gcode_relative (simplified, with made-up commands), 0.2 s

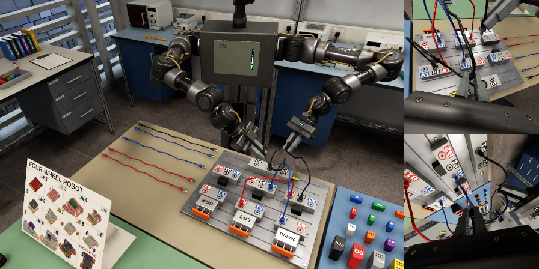R 589 168 231, 4 73 -69, -90 33 30, 12. L 497 268 192, 53 -47 -71, -67 -74 -1, 13. Base. Camera 1377 154 940, -75 -21 -62, -23 97 -4

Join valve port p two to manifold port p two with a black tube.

T1 G91 G1 X0.1 Y2.7 Z-54.9 A-1.8 B-7.7 C9.1 S0.1
T2 G91 G1 X-1.0 Y3.5 Z-43.3 A-0.8 B-0.5 C5.5 S0.1
